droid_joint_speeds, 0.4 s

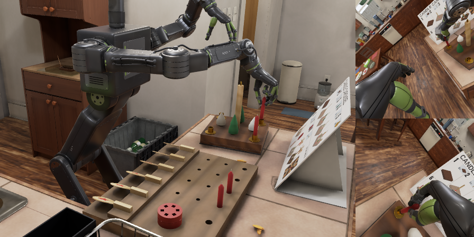R joints 91 -5 -85 57 62 -70 45, 603 121 135, -1 -5 -100, 94 34 -2, 5, tips 15 35 124, 24 53 125, 6 56 125, -11 43 56, -22 42 51. L joints 120 83 -71 125 96 -101 42, 340 341 321, 0 0 -100, -100 0 0, 96, tips 15 12 123, 21 -106 124, 4 -106 125, -13 -107 122, -28 -104 102. Torso joints 459. Base. Camera 813 -1186 563, -37 85 -37, 91 41 3

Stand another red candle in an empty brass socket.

[-0.02, 0.00, -0.01, -0.01, -0.02, 0.02, 0.00, 1.00, 0.000, 0.000, 0.000, 0.000, 0.000, 0.000, 0.000, 0.000, 0.000, 0.000, 0.000, 0.000, 0.000, 0.000, 0.000, 0.00, 0.00, 0.00, 0.00, 0.00, 0.00, 0.00, 0.00, 0.000, 0.000, 0.000, 0.000, 0.000, 0.000, 0.000, 0.000, 0.000, 0.000, 0.000, 0.000, 0.000, 0.000, 0.000, 0.000, 0.000, 0.000, 0.000]
